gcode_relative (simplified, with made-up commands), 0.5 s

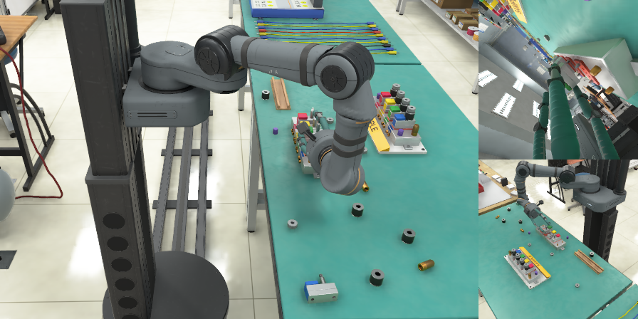R 440 1 86, 0 98 -21, 0 -21 -98, 67. Base. Camera 165 -1079 759, 5 81 -58, 100 -5 3

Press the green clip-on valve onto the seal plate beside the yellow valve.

G91 G1 X0.4 Y-0.3 Z-10.7 A0.2 B-0.1 C0.0 S57.4
